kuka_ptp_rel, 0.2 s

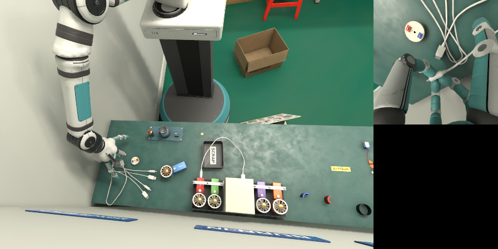R joints 19 59 82 0 38 68, 636 -200 852, 1 0 -100, 4 -100 0, 10, tips 0 -12 132, 94 -31 143, 8 11 132, -8 11 132, -90 -29 145. Torso joints 783. Base. Camera 775 255 1681, -36 -18 -92, -16 98 -13

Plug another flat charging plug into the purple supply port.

PTP_REL {A1 -0.86, A2 -3.88, A3 1.55, A4 -0.32, A5 2.16, A6 -9.09}
GRIP(0.0)
SET_index({index_x -2.9, index_y 1.0, index_z 1.5})
